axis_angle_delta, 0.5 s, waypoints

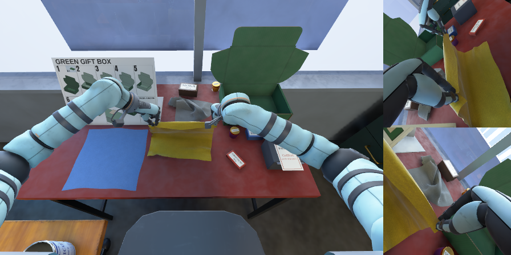R 490 -90 941, 0 0 -100, 98 21 0, 0, tips 11 32 105, 14 42 105, 6 38 53. L 470 138 957, 0 -1 -100, -35 94 -1, 0, tips 12 -33 105, 14 -45 106, 5 -38 52. Base. Head 0 52. Camera 88 0 1464, 58 0 -81, 0 -100 0

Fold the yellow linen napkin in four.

right position: 2.3 0.2 5.2; rotation: 0.20 -0.98 -0.02 0.7; thumb: 0.3 1.3 -0.4; index: 0.2 -1.1 -0.4; middle: 0.0 0.0 0.0
left position: 3.1 0.2 5.4; rotation: 0.00 0.02 1.00 8.7; gripper: 0.0; thumb: 0.2 -1.0 -0.3; index: 0.2 1.1 -0.4; middle: 0.0 0.0 0.0
base: 0.0 0.0 0.0
head: 0.2 0.3
